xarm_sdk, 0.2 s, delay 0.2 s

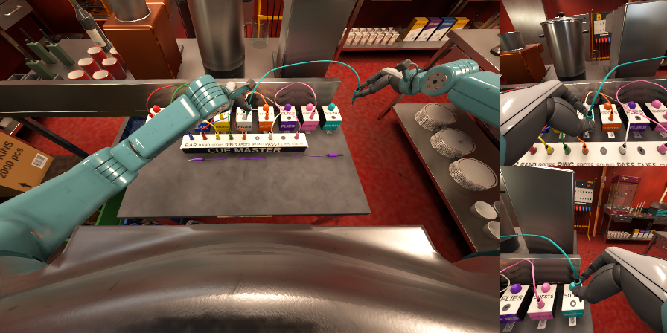R 595 -381 217, 23 53 -82, 92 -40 0, 2, tips 16 34 124, 16 58 126, 6 44 66. L 530 10 215, 21 -54 -82, -93 -36 0, 2, tips 15 -35 124, 16 -58 126, 7 -45 63. Base. Head 0 62. Camera 93 0 611, 47 0 -88, 0 -100 0
right.set_servo_cartesian([595.4, -380.9, 217.3, -179.9, -35.3, 66.4])
right.set_gripper_position(21)
right.move_thumb(15.6, 34.0, 124.2)
right.move_index(15.8, 58.2, 125.8)
right.move_middle(6.5, 44.4, 66.0)
left.set_servo_cartesian([529.8, 9.9, 215.0, 179.9, -35.4, -68.8])
left.set_gripper_position(15)
left.move_thumb(15.2, -35.0, 124.2)
left.move_index(15.9, -58.4, 125.6)
left.move_middle(6.9, -45.0, 63.1)
base.move(0.0, 0.0, 0.0)
head.move(-0.1, 62.1)

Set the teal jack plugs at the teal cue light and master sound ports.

right.set_servo_cartesian([613.4, -391.3, 164.2, -180.4, -43.3, 66.0])
right.set_gripper_position(0)
right.move_thumb(16.4, 39.7, 122.3)
right.move_index(16.8, 52.1, 123.8)
right.move_middle(6.4, 44.4, 65.4)
left.set_servo_cartesian([521.7, -3.9, 149.1, 179.8, -43.2, -69.1])
left.set_gripper_position(0)
left.move_thumb(16.2, -41.0, 123.2)
left.move_index(16.7, -52.4, 124.6)
left.move_middle(6.8, -45.1, 63.6)
head.move(-0.1, 61.9)
